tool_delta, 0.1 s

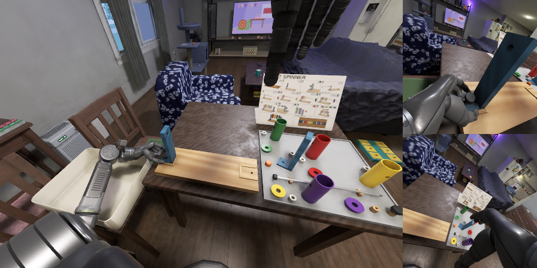R 109 65 224, 0 100 0, 48 0 88, 96, tips 15 -12 123, 21 106 124, 4 106 125, -13 107 122, -28 104 102. L -199 527 436, 80 57 -18, -22 0 -97, 23, tips 15 -22 124, 15 -77 125, 6 -44 74, -10 -40 66, -21 -39 59. Base. Head 29 37. Camera 579, -3 66 75, 100 4 0

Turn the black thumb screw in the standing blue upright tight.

R499499500500500500500 L503479505500500500498t500500500i500505500m500500500l500500500 B500500500 E500500
